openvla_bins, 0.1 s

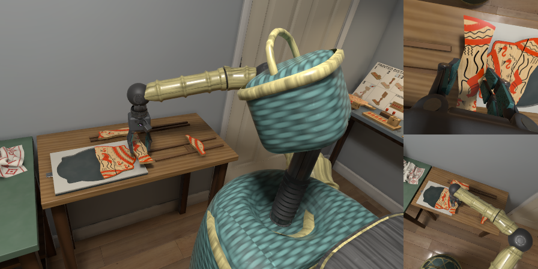R -259 46 1133, -12 84 53, -94 9 -34, 56. Base. Camera 1516, 12 -84 -53

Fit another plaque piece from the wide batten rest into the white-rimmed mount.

108 132 118 128 128 128 116 128 128 128
